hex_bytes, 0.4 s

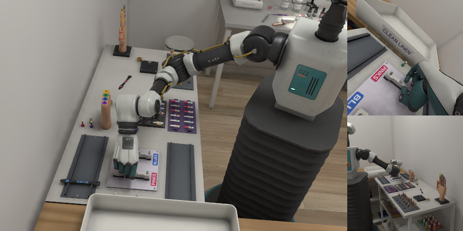R -47 829 710, 1 100 -7, 9 -7 -99, 4, tips 18 33 106, 18 60 108, 7 44 67, -10 42 59, -22 41 54. Base. Camera 854, 7 63 78, 99 -11 0

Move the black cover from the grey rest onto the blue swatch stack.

79881E70282080680FF5D8008008008008008007FA80582A8017FF8147FE800810800800800
